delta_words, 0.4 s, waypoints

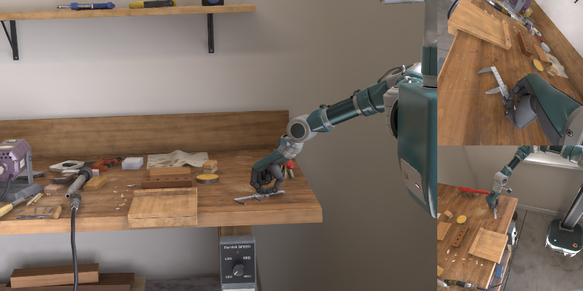R 114 575 1981, -1 100 -1, -89 0 46, 0, tips 17 40 105, 19 50 106, 7 44 65, -10 42 58, -22 41 52. Camera 578, -1 21 98, 100 3 0

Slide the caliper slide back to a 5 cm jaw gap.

R right 37 down 2 away 18 tipaway 0t501506497i501496498m500501499r500501498l500501499
